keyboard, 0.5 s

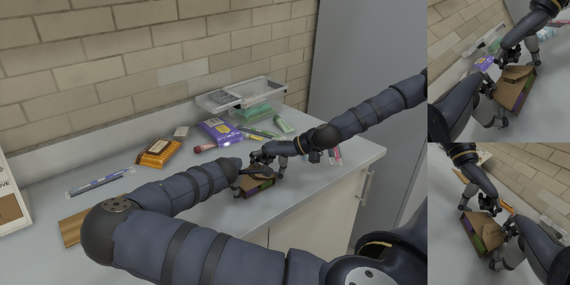R 121 575 746, -39 92 5, -86 -39 32, 28, tips 16 17 107, 16 76 108, 6 43 74, -10 40 66, -22 39 60. L 38 579 696, 11 96 25, -7 26 -96, 28, tips 16 -17 107, 16 -76 108, 6 -43 74, -10 -40 66, -22 -39 60. Base. Camera 600, -3 52 85, 100 6 0

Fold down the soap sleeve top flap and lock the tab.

R> f1 k1 l2 x1 thumb -1 1 -1 L> x1
